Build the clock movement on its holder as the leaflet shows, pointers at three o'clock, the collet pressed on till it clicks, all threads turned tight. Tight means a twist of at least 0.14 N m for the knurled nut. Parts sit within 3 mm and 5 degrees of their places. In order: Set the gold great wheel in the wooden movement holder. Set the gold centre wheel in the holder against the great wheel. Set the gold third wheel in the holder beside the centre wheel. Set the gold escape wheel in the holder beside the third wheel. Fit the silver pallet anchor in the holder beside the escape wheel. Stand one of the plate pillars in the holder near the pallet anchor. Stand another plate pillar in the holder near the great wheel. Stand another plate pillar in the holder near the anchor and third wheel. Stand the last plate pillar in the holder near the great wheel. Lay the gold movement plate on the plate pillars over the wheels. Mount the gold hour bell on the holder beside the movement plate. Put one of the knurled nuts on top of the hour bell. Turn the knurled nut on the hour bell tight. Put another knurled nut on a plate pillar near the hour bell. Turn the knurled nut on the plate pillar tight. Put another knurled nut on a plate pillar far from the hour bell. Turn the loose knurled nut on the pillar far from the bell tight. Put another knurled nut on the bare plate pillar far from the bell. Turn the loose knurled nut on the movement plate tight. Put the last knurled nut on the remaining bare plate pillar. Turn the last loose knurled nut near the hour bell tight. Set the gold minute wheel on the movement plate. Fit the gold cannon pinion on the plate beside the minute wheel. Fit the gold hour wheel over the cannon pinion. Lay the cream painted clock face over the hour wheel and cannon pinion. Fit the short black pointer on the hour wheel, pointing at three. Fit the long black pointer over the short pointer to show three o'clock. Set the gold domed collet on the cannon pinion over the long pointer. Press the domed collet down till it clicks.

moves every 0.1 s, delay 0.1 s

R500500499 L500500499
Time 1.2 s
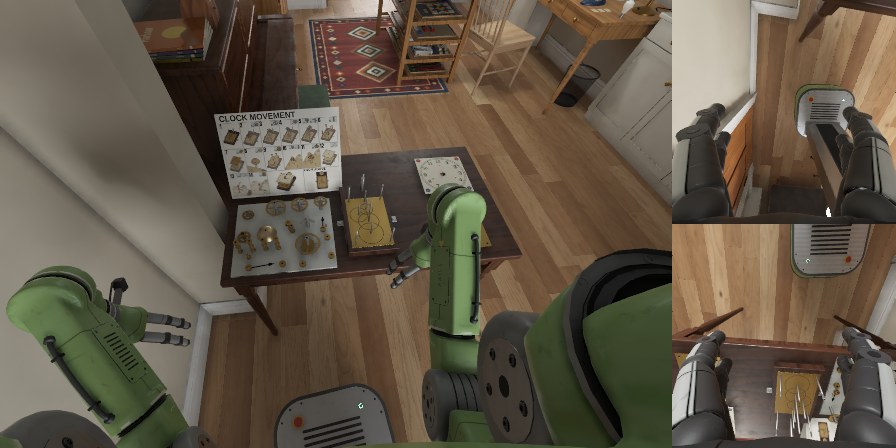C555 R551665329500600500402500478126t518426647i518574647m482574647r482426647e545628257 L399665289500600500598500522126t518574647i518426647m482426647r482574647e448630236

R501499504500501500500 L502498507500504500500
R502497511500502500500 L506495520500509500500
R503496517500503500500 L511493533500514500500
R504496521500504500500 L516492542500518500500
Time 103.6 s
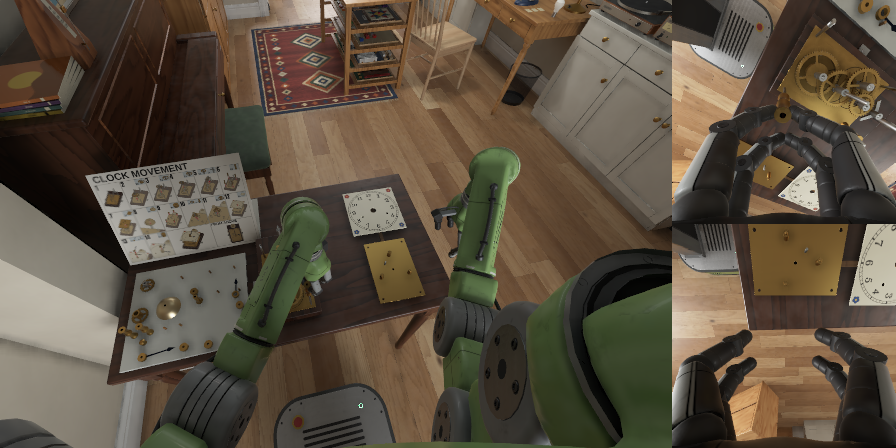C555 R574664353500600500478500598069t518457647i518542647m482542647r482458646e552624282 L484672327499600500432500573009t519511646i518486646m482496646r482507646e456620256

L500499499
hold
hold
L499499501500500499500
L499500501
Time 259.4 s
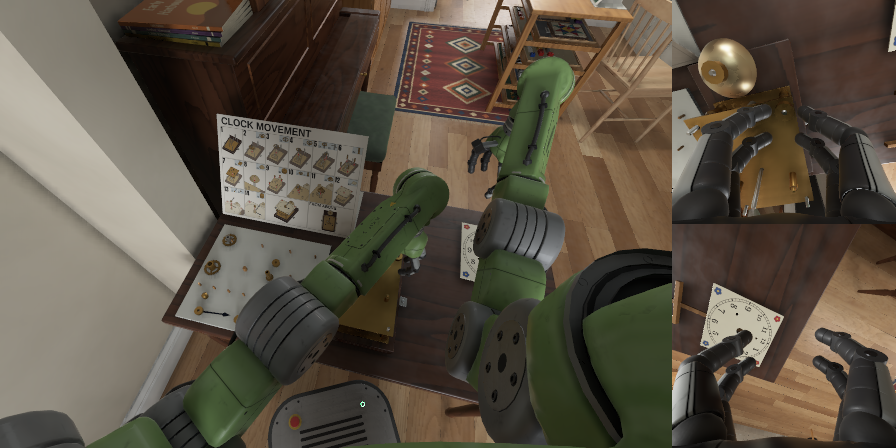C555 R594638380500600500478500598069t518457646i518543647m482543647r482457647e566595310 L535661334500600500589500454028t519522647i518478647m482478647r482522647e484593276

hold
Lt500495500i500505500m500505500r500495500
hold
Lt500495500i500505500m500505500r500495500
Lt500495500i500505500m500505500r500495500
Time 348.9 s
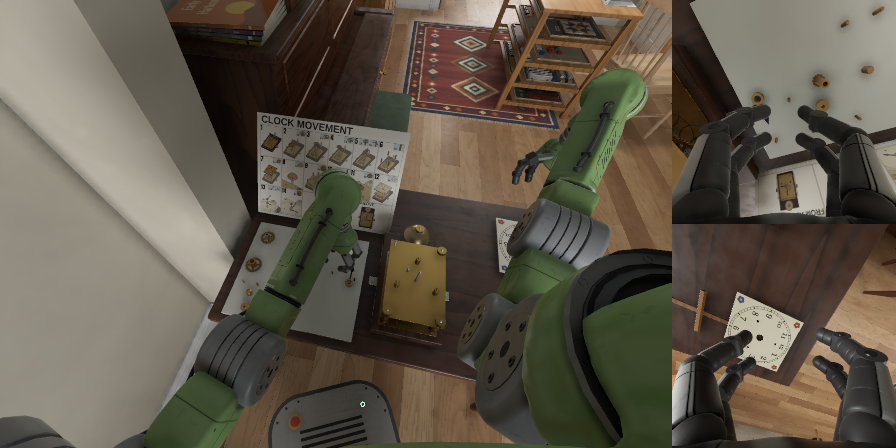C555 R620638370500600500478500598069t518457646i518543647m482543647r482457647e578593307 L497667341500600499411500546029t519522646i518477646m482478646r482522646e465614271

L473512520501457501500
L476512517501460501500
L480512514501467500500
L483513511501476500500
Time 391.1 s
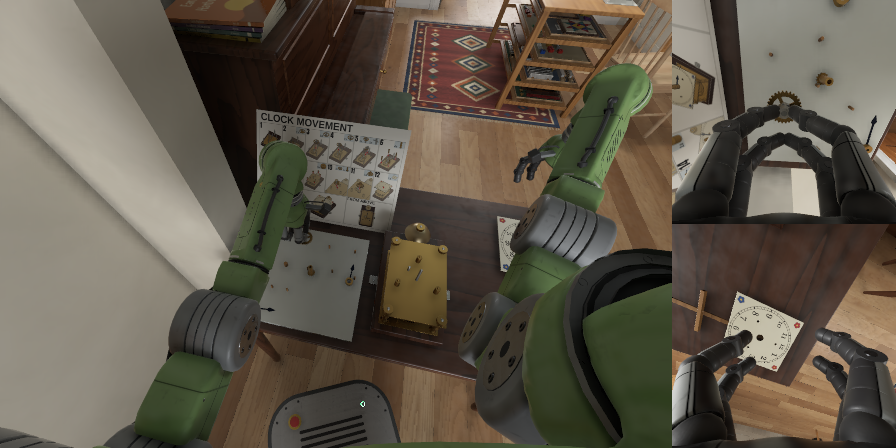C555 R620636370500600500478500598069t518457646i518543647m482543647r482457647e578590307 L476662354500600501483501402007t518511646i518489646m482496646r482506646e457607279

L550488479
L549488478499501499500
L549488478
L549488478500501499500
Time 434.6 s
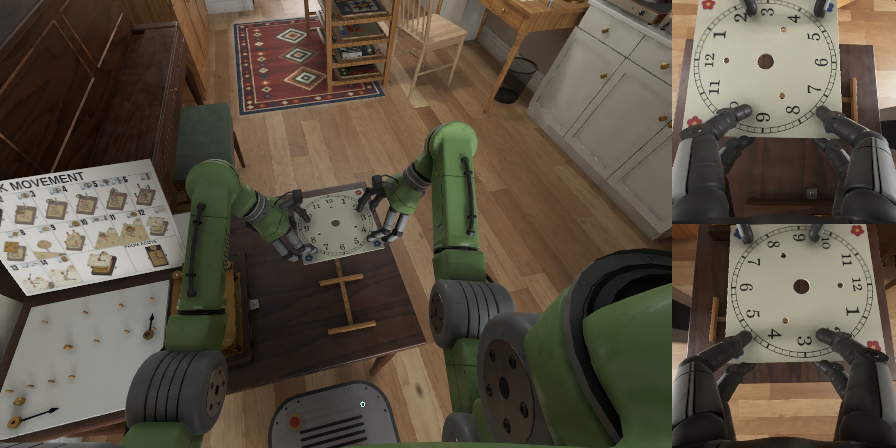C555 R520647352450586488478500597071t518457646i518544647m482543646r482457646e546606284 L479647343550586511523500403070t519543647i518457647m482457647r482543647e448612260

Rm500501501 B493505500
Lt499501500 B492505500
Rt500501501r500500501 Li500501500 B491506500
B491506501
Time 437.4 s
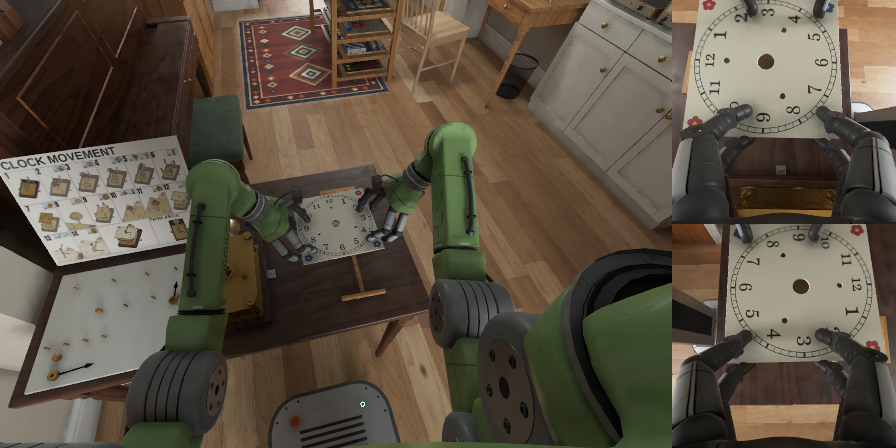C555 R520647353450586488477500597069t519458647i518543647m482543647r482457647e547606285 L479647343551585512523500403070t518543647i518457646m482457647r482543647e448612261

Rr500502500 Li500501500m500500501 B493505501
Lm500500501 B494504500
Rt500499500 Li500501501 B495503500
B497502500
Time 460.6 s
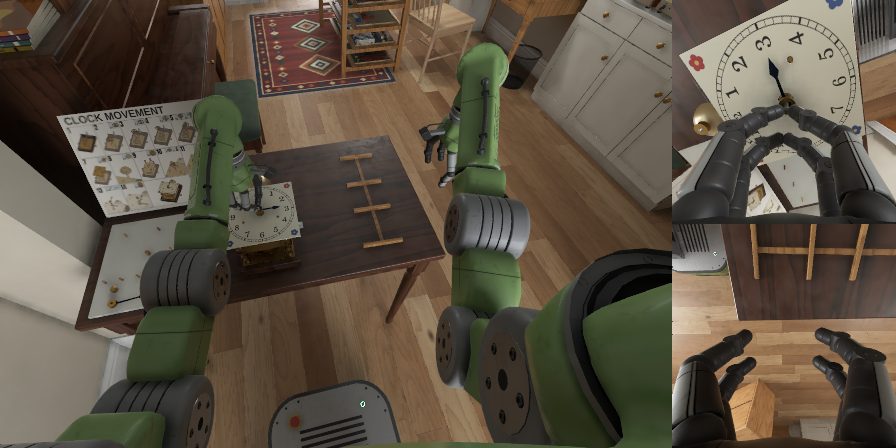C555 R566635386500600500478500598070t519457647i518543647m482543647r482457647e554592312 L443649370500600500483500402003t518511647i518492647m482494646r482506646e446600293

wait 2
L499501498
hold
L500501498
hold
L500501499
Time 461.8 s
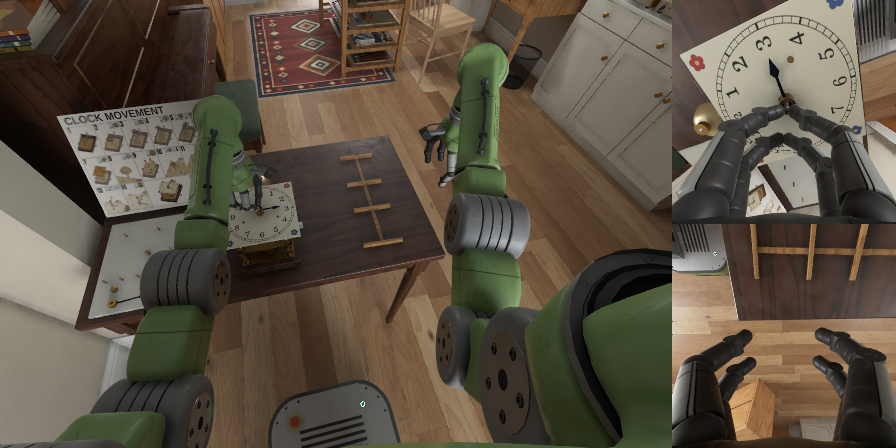C555 R566635386500600500478500598070t519457647i518543647m482543647r482457647e554592312 L443649370500600500483500402003t518512647i518493647m482494646r482506646e446601294

L500502498
hold
hold
L499500498
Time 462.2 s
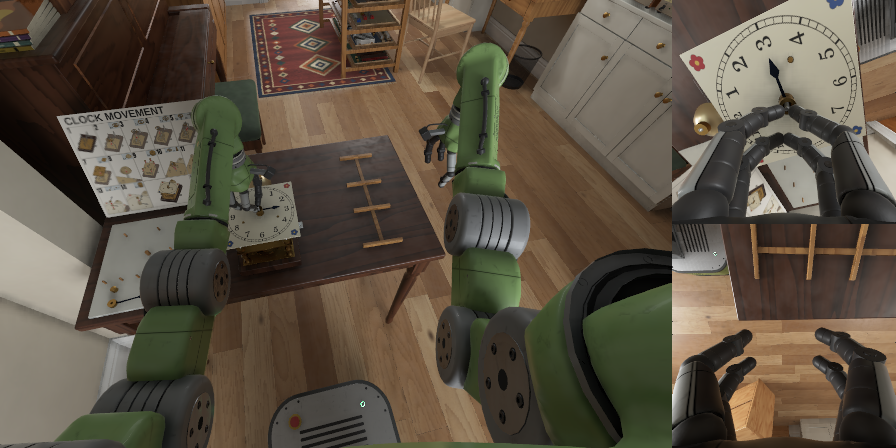C555 R566635386500600500478500598070t519457647i518543647m482543647r482457647e554592312 L443649370500600500483500402003t518512647i518493647m482494646r482506646e446601294

L500498498
hold
L500499499
L499500499
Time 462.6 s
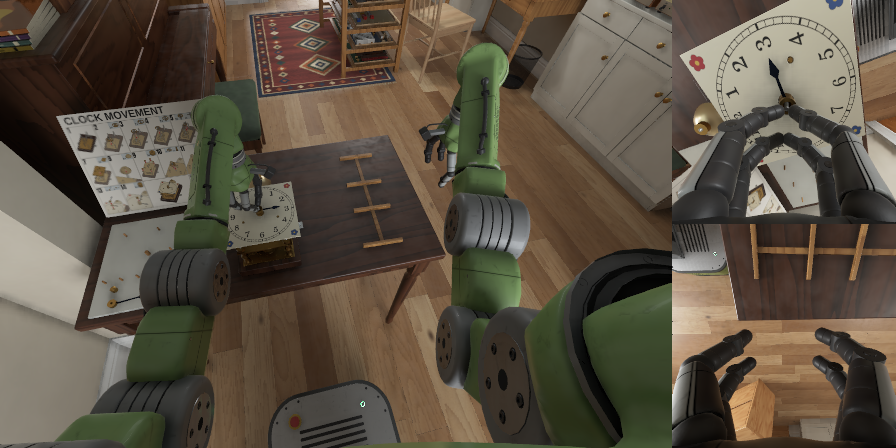C555 R566635386500600500478500598070t519457647i518543647m482543647r482457647e554592312 L443649369500600500483500402003t518512647i518492647m482494646r482506646e446600293

L499501498
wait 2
L500501498
hold
L500501499
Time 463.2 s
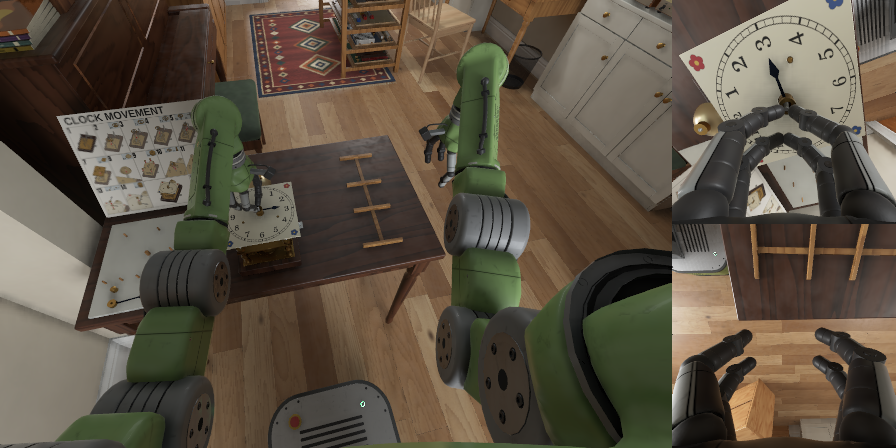C555 R566635386500600500478500598070t519457647i518543647m482543647r482457647e554592312 L443649369500600500483500401003t518512647i518492647m482494646r482506646e446601293

L500501500
hold
L499501499
hold
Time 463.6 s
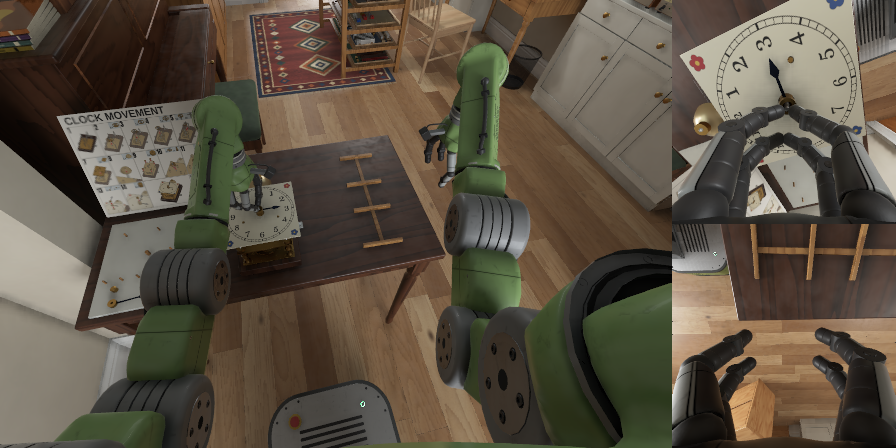C555 R566635386500600500478500598070t519457647i518543647m482543647r482457647e554592312 L443649370500600500483500402003t518512647i518493647m482494646r482506646e446600294

L498501498
L499501497
hold
L500502498
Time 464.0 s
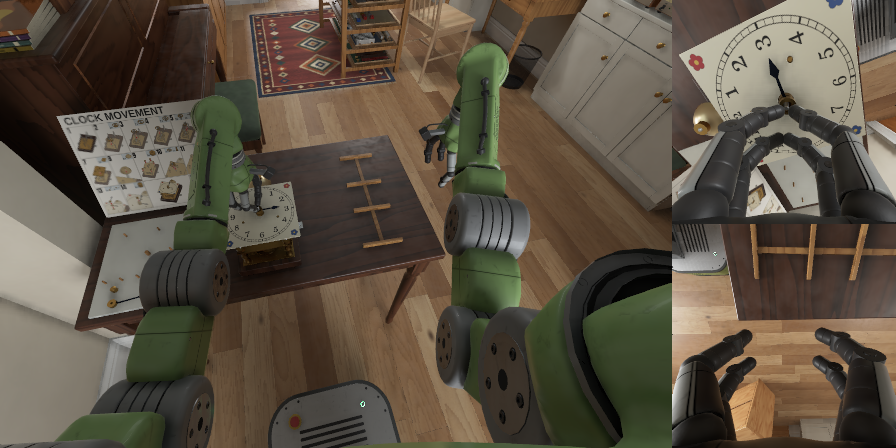C555 R566635386500600500478500598070t519457647i518543647m482543647r482457647e554592312 L442649369500600500483500402003t518512647i518493647m482494646r482506646e445600293

L500502499
hold
hold
L500500499
L500498499
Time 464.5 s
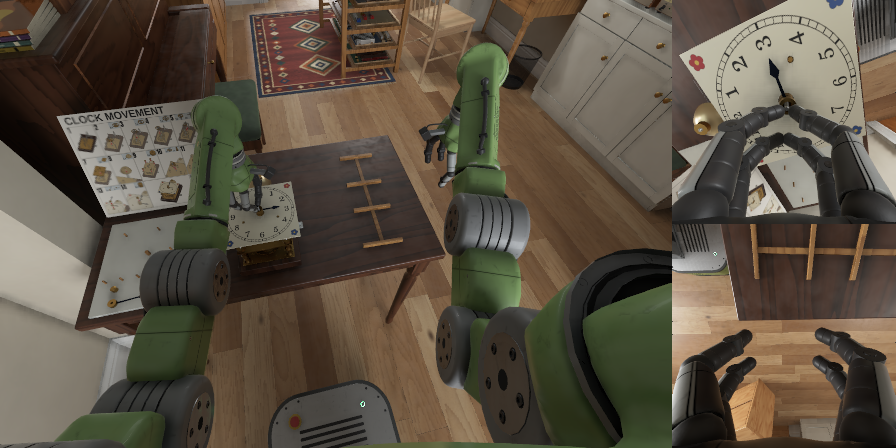C555 R566635386500600500478500598070t519457647i518543647m482543647r482457647e554592312 L443649370500600500483500402003t518512647i518493647m482494646r482506646e446600294

Le500504501
L499499498
L499500498
L500501498
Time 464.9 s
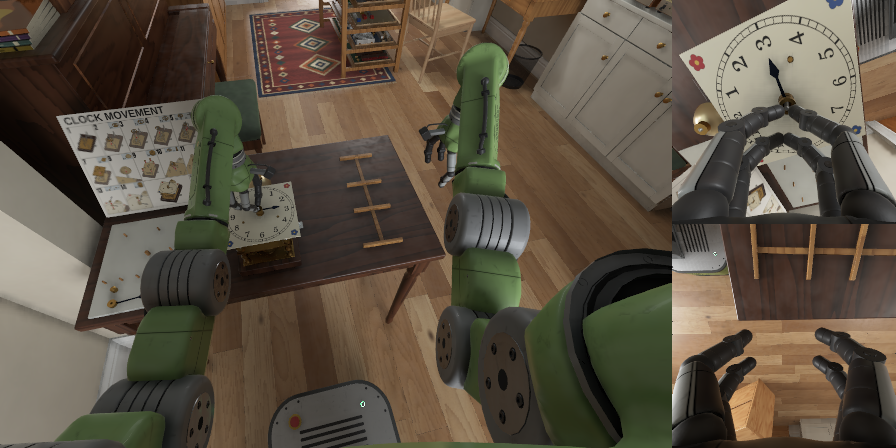C555 R566635386500600500478500598070t519457647i518543647m482543647r482457647e554592312 L443649369500600500483500402003t518512647i518493647m482494646r482506646e446601293

L500501499
hold
hold
hold
hold
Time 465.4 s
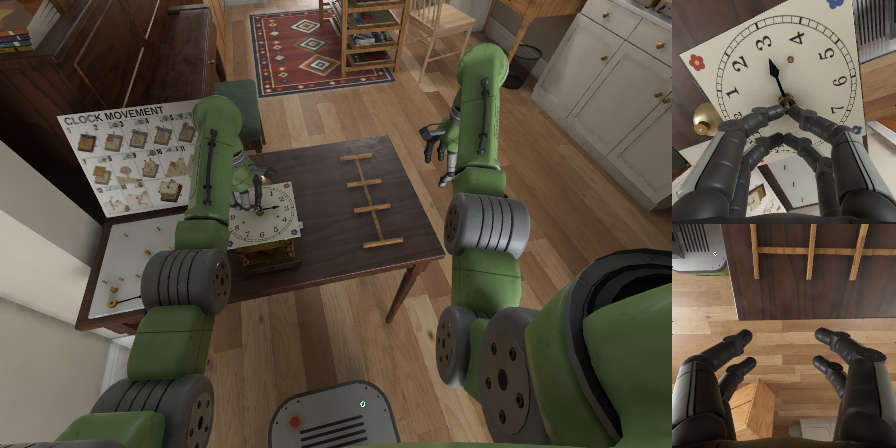C555 R566635386500600500478500598070t519457647i518543647m482543647r482457647e554592312 L443649370500600500483500402003t518512647i518493647m482494646r482506646e446601294

L499501498
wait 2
L500501498
hold
L500501499
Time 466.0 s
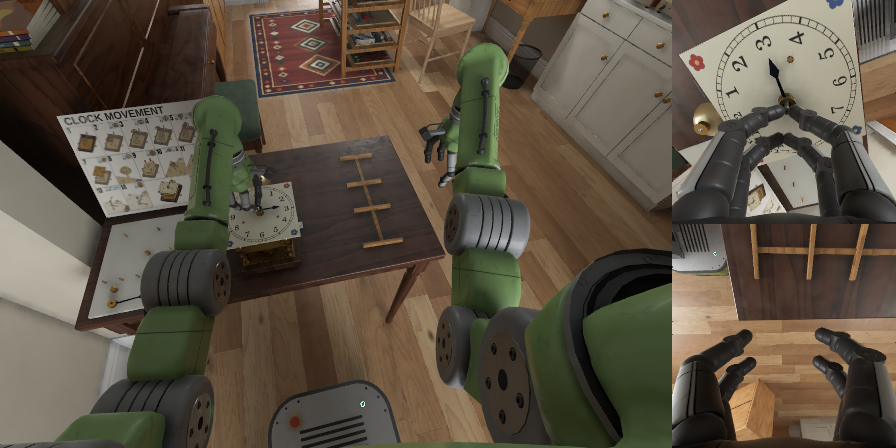C555 R566635386500600500478500598070t519457647i518543647m482543647r482457647e554592312 L443649370500600500483500401003t518512647i518493647m482494646r482506646e446601293

hold
hold
L499502498
hold
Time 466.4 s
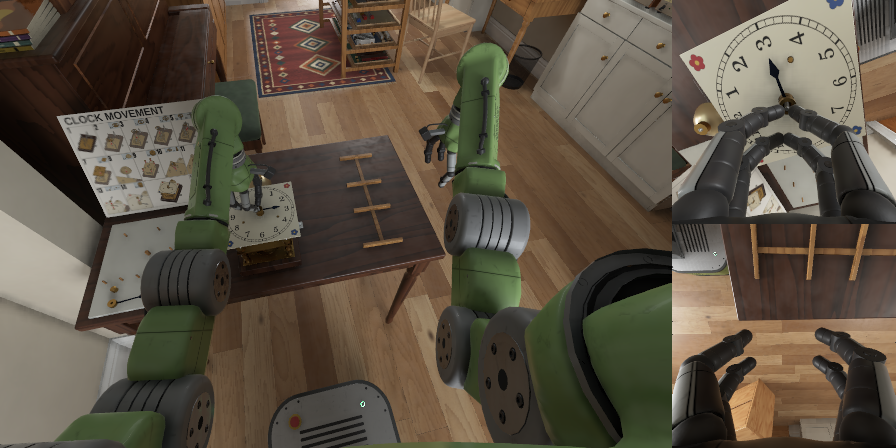C555 R566635386500600500478500598070t519457647i518543647m482543647r482457647e554592312 L443649370500600500483500402003t518512647i518493647m482494646r482506646e446601294

hold
L500498499
L499495499
L496491499
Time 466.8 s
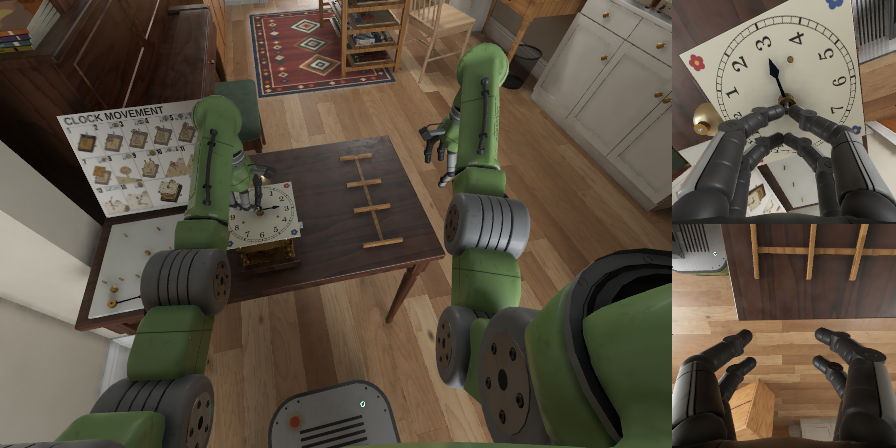C555 R566635386500600500478500598070t519457647i518543647m482543647r482457647e554592312 L443649370500600500483500402003t518512647i518493647m482494646r482506646e446601294

L493490499
L492490500
L491491500
L494494499
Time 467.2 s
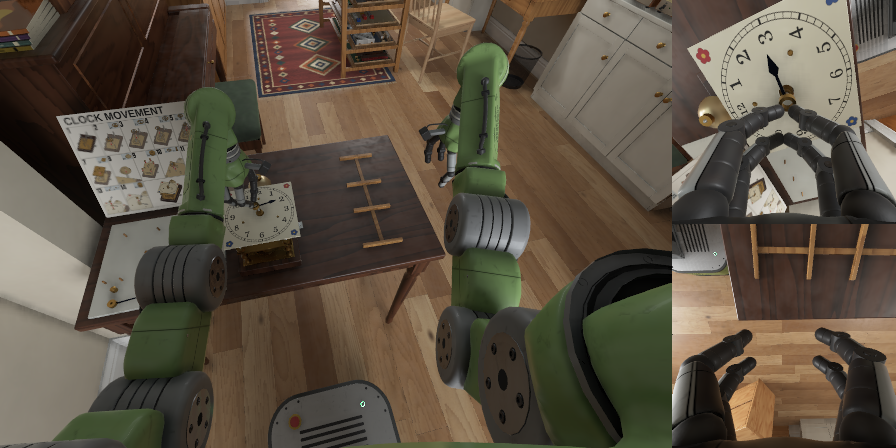C555 R566635386500600500478500598070t519457647i518543647m482543647r482457647e554592312 L440645370500600500483500402003t519512647i518492647m482494646r482506646e445599294

hold
Lt500497499
hold
hold
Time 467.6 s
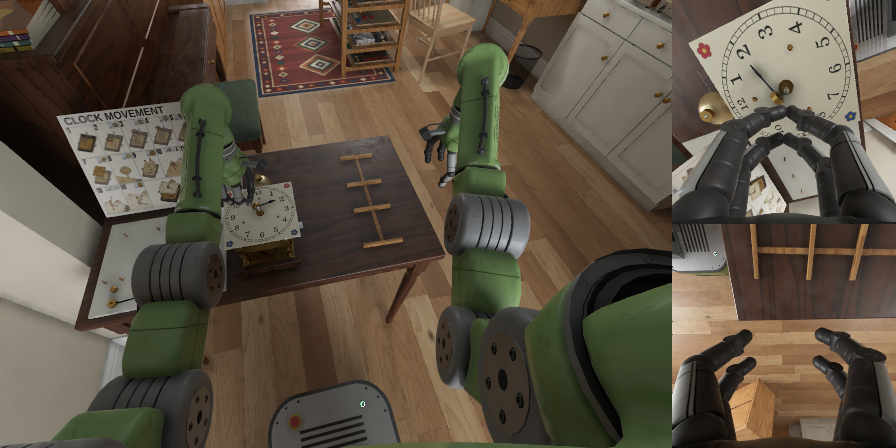C555 R566635386500600500478500598070t519457647i518543647m482543647r482457647e554592312 L439644370500600500483500401000t519508646i518496646m482494646r482506646e444598294

Lt500497499m500506498r500494498
L499499499
L500499499500498500500
L508499502501488497500t500499499i500501499m500502498r500498498
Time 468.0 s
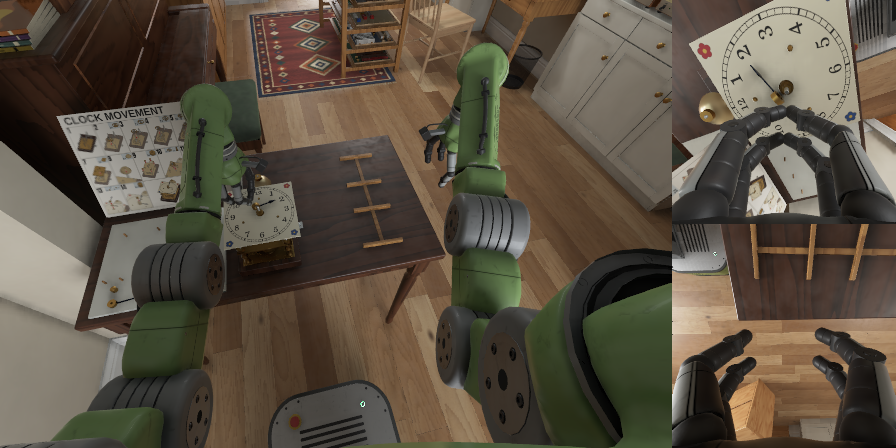C555 R566635386500600500478500598070t519457647i518543647m482543647r482457647e554592312 L439644370500600500483500401000t519508646i518496646m482494646r482506646e444598294

Re500499502 L516499505502476494500t500503500i500495500m500496500r500504500e502498503
L520499507502470493500t500506501i500491501m500492501r500508501e503497502
L520499507502468492500i500491501m500493501r500507501e503497502
L519499506502467492500e502499500
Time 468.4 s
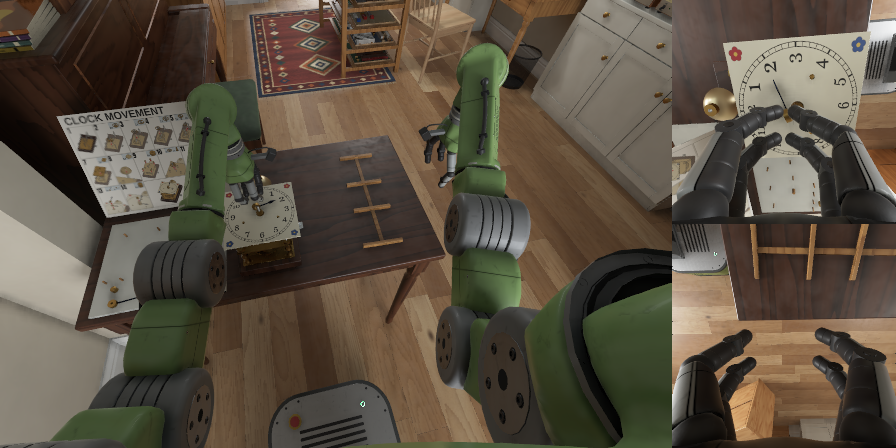C555 R566635386500600500478500598070t519457647i518543647m482543647r482457647e554592312 L447645373508600503519502402007t519513646i518490646m482489647r482511646e445597295

L517501505501469493500r500502500
L512506503501479495500
L506511501501490497500
L502508500
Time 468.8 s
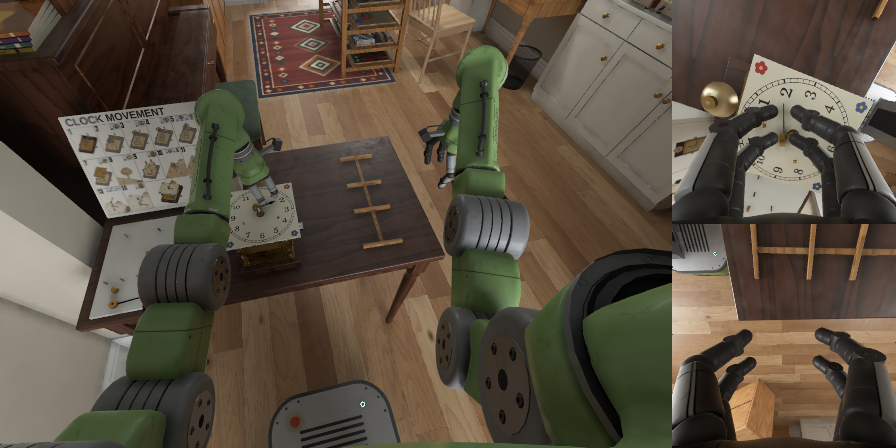C555 R566636386500600500478500598070t519457647i518543647m482543647r482457647e554593312 L453647376514599509554500416013t519514647i518485646m482486647r482514647e446598294

L500503499
hold
hold
L499504498
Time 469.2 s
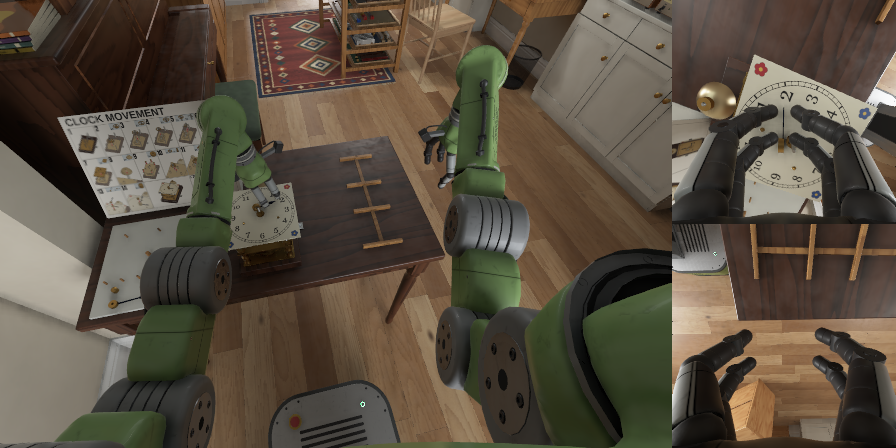C555 R566636386500600500478500598070t519457647i518543647m482543647r482457647e554593312 L454649376514599509555500416013t519514647i518485646m482486647r482514647e447599293

L499509498
L499511498
L499509499
L499507499
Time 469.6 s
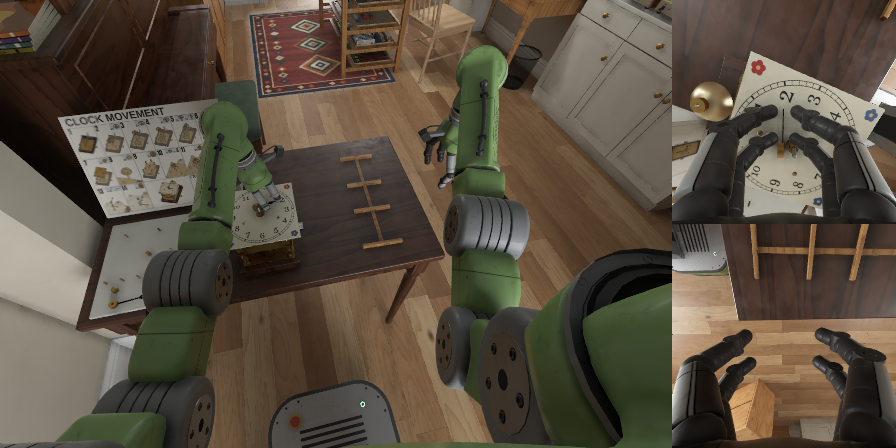C555 R566636386500600500478500598070t519457647i518543647m482543647r482457647e554593312 L454653376515599509555500416013t519514647i518485646m482486647r482514647e447601293

L499504498
hold
hold
Lt500494500i500505500m500505500r500495500
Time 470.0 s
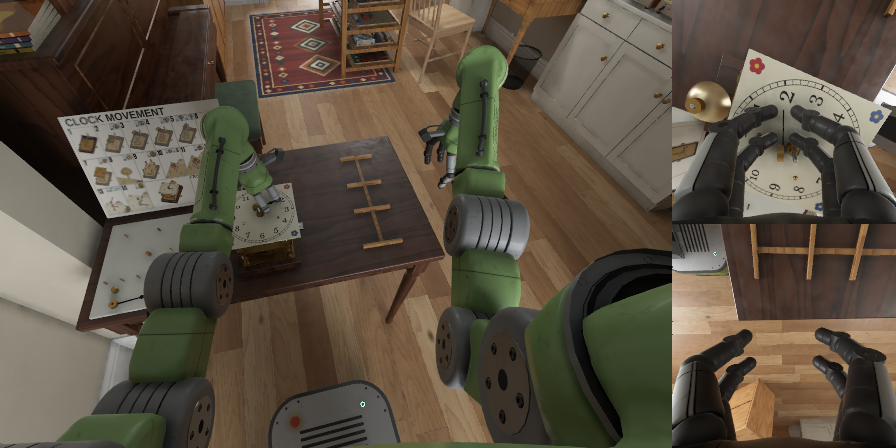C555 R566636386500600500478500598070t519457647i518543647m482543647r482457647e554593312 L453654376514599509555500416013t519514647i518485646m482486647r482514647e446602293

hold
Lt500494500i500505500m500505500r500495500
Lt500494500i500505500m500505500r500495500
Li500505500m500505500r500495500
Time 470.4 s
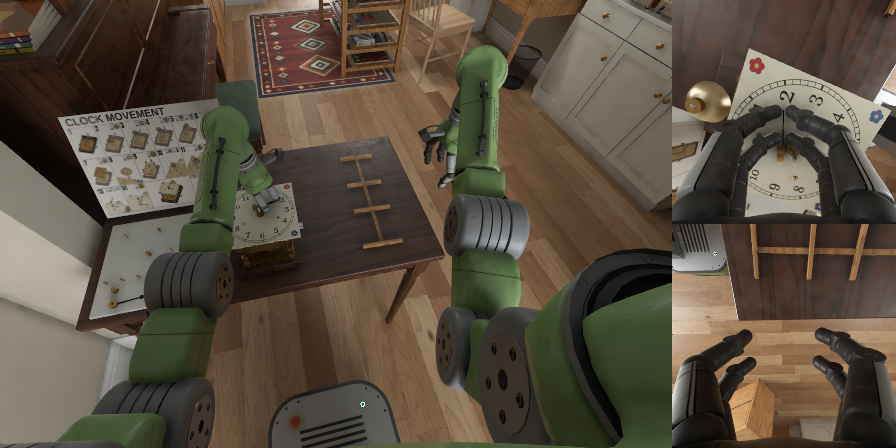C555 R566636386500600500478500598070t519457647i518543647m482543647r482457647e554593312 L453654376514599509555500416001t519508647i518490647m482490647r482509647e446602293

Li500505500m500505500r500495500
Lt500496498i500505498m500505498r500495498
L499501499i500505497m500505497r500495497
hold
hold
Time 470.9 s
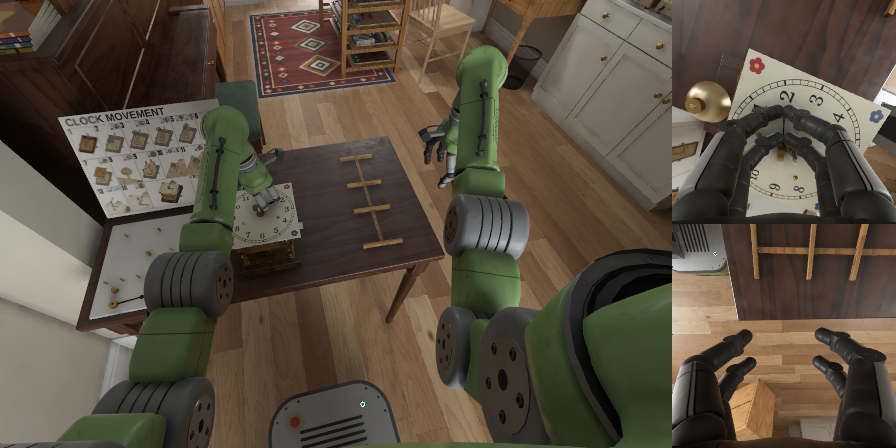C555 R566636386500600500478500598070t519457647i518543647m482543647r482457647e554593312 L453654376514599509555500416000t519505647i518492647m482493647r482507647e446602293

hold
L500498499
L500496499
L499494499t500498498i500504498
L499495498
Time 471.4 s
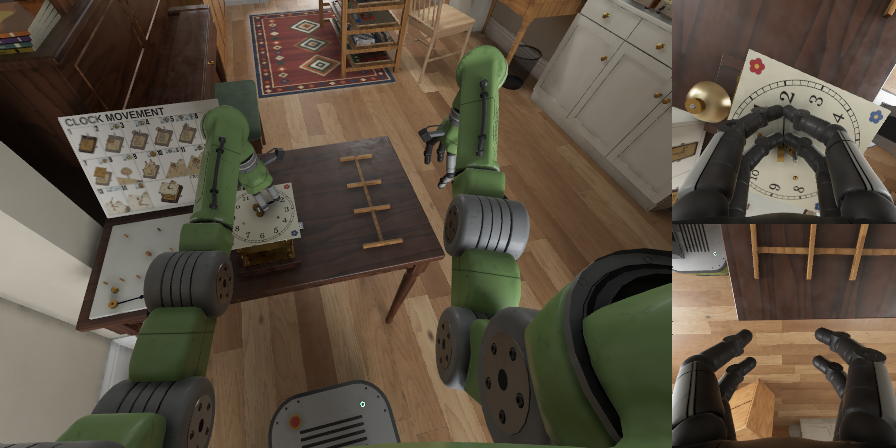C555 R566636386500600500478500598070t519457647i518543647m482543647r482457647e554593312 L454654376514599509555500416000t519505647i518492647m482493646r482507646e447601293

hold
hold
hold
L502499504500502500500
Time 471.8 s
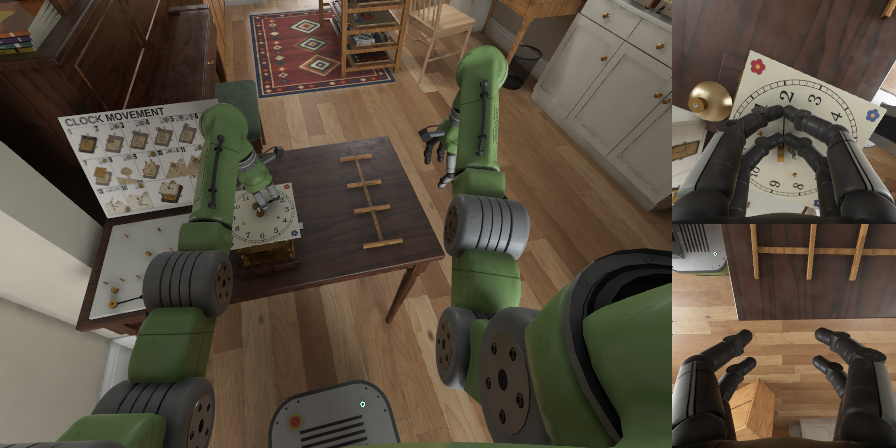C555 R566636386500600500478500598070t519457647i518543647m482543647r482457647e554593312 L453653376514599509555500416000t519505646i518493646m482493646r482507646e446601293

L505499509500505500500
L507498511501507500500
L507499511501507500500
L506499510500506500500
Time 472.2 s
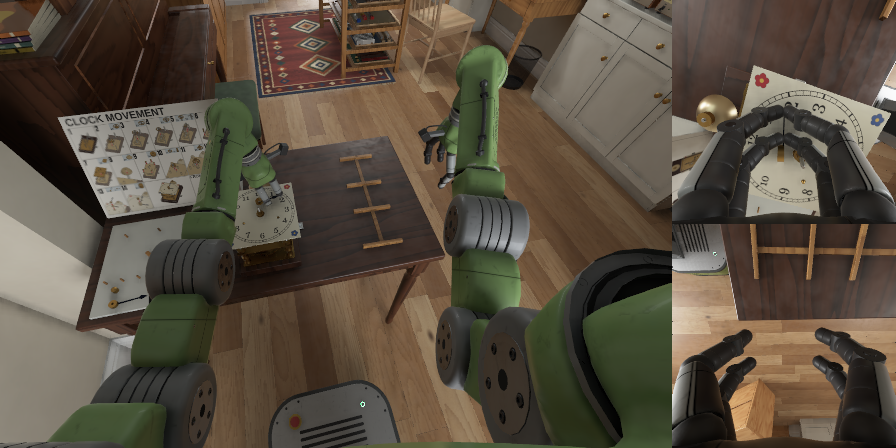C555 R566636386500600500478500598070t519457647i518543647m482543647r482457647e554593312 L456653380515599508548500412000t519505646i518493646m482493646r482507646e447599297

L506498510500506500500
L506498510501506500500
L506499509501506500500
L504501506501504500500
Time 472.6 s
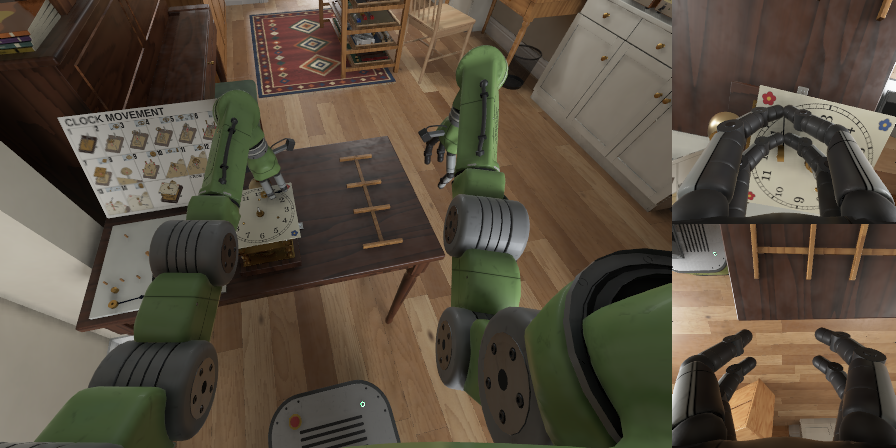C555 R566636386500600500478500598070t519457647i518543647m482543647r482457647e554593312 L459652385516599507540500408000t519505646i518493646m482493646r482507646e448595302

L502503503501502500500
L500503500
L499501499i500503498
L499501498500500500500
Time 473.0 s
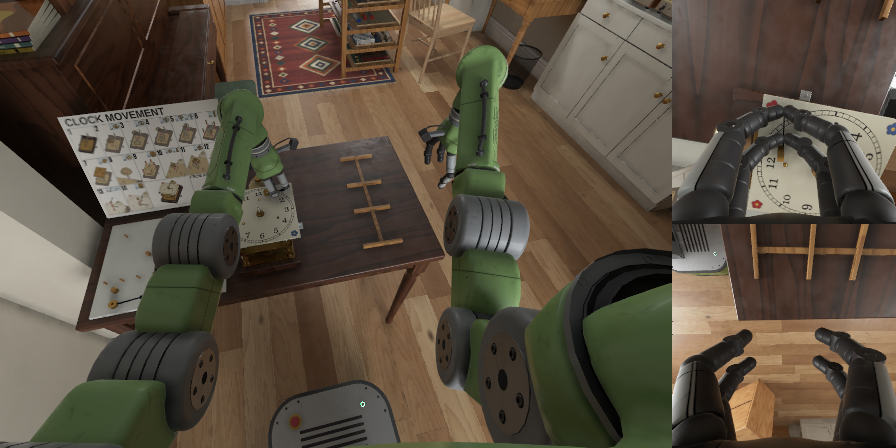C555 R566636386500600500478500598070t519457647i518543647m482543647r482457647e554593311 L460654387516599507537500407000t519505646i518493646m482493646r482507646e449594305

Lt500498499i500503499
Li500503499
hold
hold
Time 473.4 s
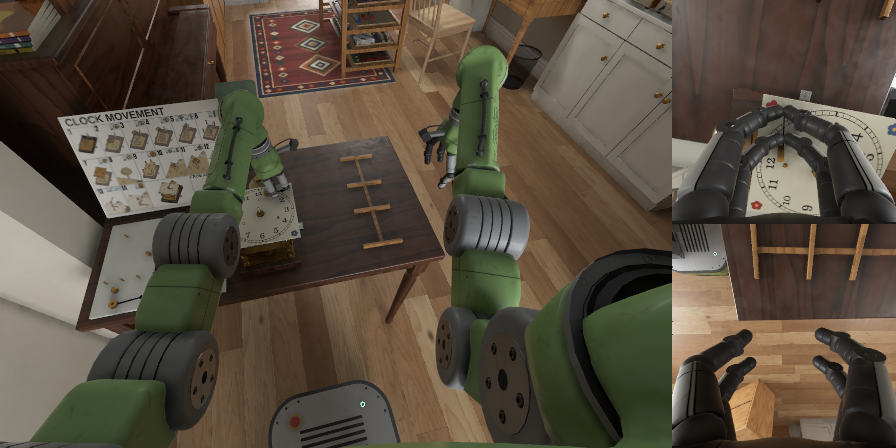C555 R566636386500600500478500598070t519457647i518543647m482543647r482457647e554593312 L460654387516599506537500407000t519505646i518492646m482493646r482507646e449594305

hold
Lt500502500i500499500m500500499r500500499
Lt500510500i500492500m500493500r500507500
Lt500514500i500488500m500489500r500512500
Lt500512501i500489501m500489501r500511501
hold
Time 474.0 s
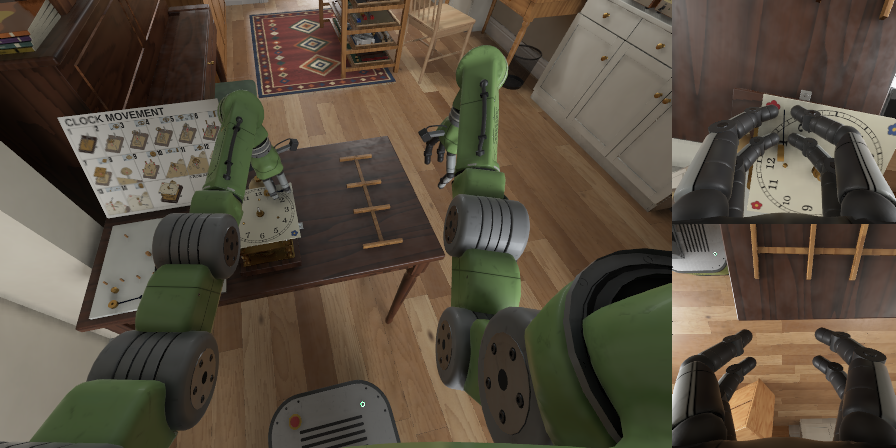C555 R566636386500600500478500598070t519457647i518543647m482543647r482457647e554593312 L460654387516599506537500407017t519517646i518484646m482485646r482515646e449594305

Lt500501500i500498500
L499499498
hold
Lr500501500
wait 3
L499497499
L499495499
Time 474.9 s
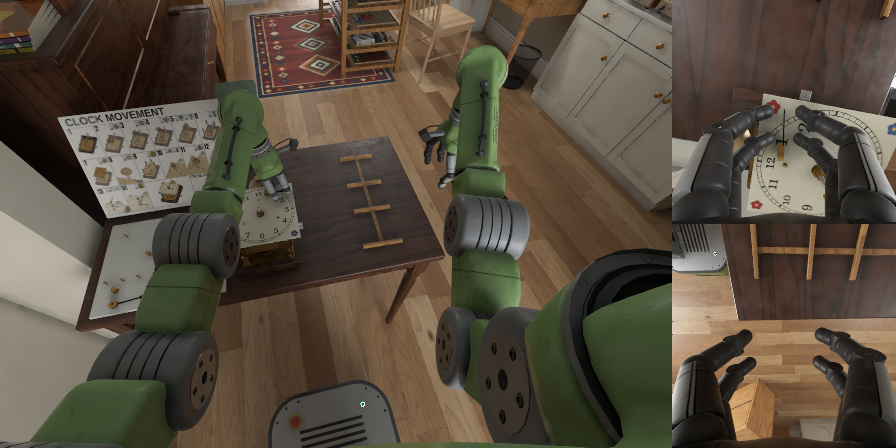C555 R566636386500600500478500598070t519457647i518543647m482543647r482457647e554593312 L460654387516599506537500407023t519520646i518480646m482480647r482520647e449594305

L498494498
L496493498
L492495496
L490497495
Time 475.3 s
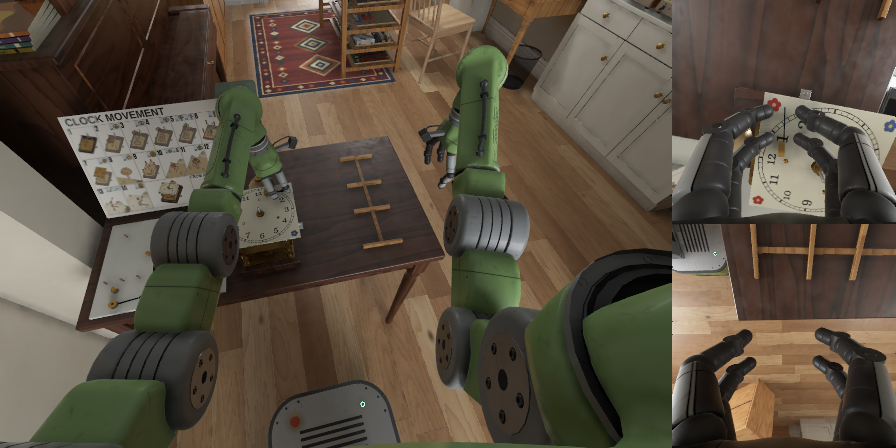C555 R566636386500600500478500598070t519457647i518543647m482543647r482457647e554593312 L459652387516599506537500407023t519520646i518480646m482480647r482520647e449593305

L490500494
L492499495
L495500496
hold
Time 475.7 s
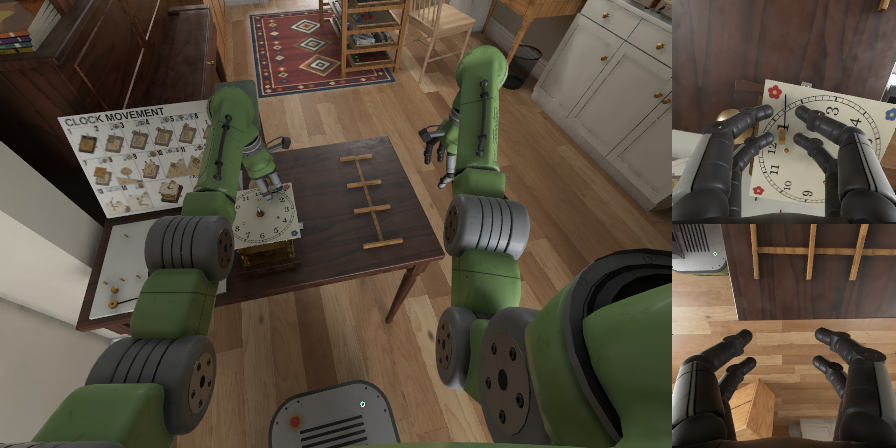C555 R566636386500600500478500598070t519457647i518543647m482543647r482457647e554593312 L455652385516599507537500407023t519520646i518480646m482480647r482520647e447594303

L499499499
hold
hold
L500499496
L501499494
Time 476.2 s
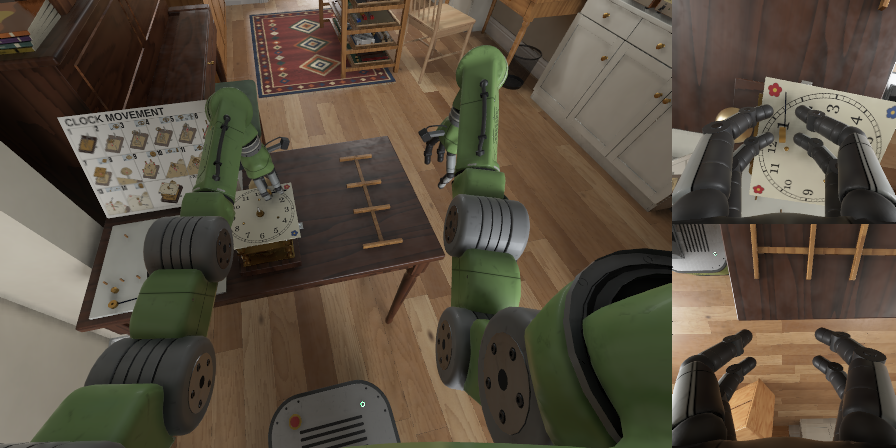C555 R566636386500600500478500598070t519457647i518543647m482543647r482457647e554593312 L455652385516599506537500407023t519520646i518480646m482480647r482520647e447594303

L502499493
L501499493
L501498494
L501498494
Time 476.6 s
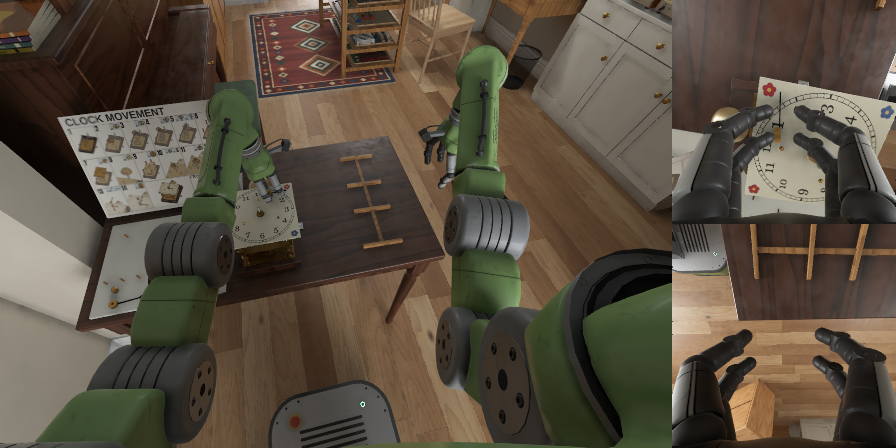C555 R566636386500600500478500598070t519457647i518543647m482543647r482457647e554593312 L456651383516599507537500407023t519520646i518480646m482480647r482520647e447595301

L502498494
L502498494
L501497494
L500496495500501500500
